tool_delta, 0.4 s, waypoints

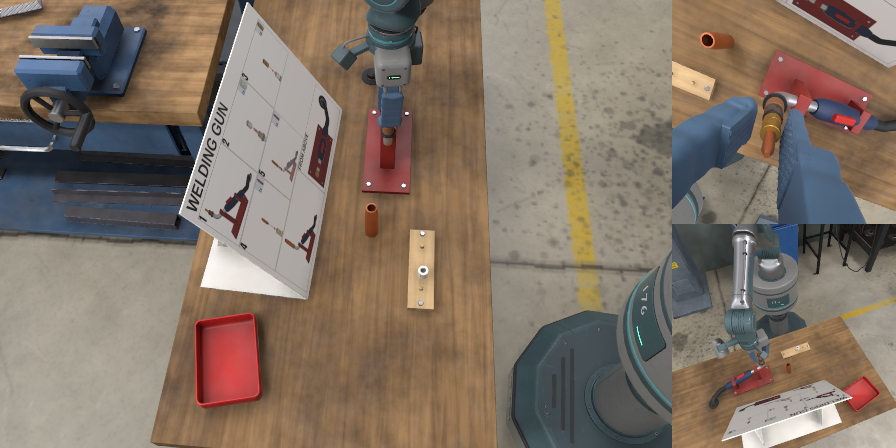R 43 719 622, 0 100 -1, -4 1 100, 23. Base. Camera 928, -5 87 49, 100 6 0

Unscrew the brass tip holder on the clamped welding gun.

R499498500500499519500 B500500500
